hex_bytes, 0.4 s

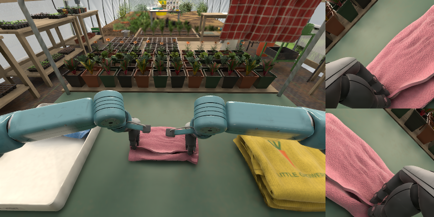R 95 420 278, 0 97 -23, 8 23 97, 0, tips 16 36 125, 22 50 126, 2 48 124. L -100 421 299, 0 97 -23, -7 -23 -97, 0, tips 15 -38 125, 21 -49 125, 2 -48 124. Base. Head 0 40. Camera 451, 0 64 77, 100 0 0

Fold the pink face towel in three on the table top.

7E97857805A982D800FFF8008008008008008008008008007FA88076EA5A7BB7FDFFF800800800800800800800800800800800800800800
